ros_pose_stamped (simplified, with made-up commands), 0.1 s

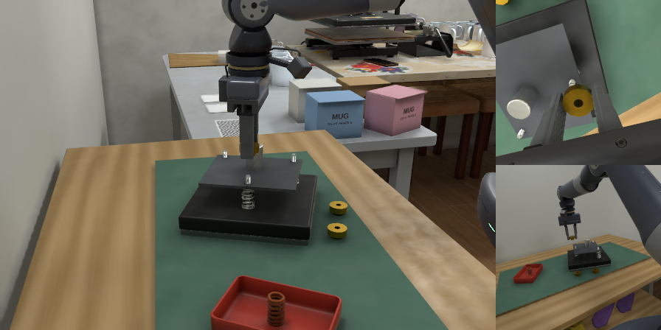R 607 225 162, 0 -1 -100, -1 100 -1, 31. Base. Camera 465 999 444, 17 -91 -37, -98 -18 0
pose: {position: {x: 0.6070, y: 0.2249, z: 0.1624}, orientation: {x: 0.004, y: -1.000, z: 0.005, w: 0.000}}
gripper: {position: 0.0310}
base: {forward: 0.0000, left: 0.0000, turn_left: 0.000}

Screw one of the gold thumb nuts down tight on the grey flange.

pose: {position: {x: 0.6110, y: 0.2140, z: 0.1599}, orientation: {x: 0.099, y: -0.995, z: 0.005, w: 0.000}}
gripper: {position: 0.0000}
base: {forward: 0.0000, left: 0.0001, turn_left: 0.000}
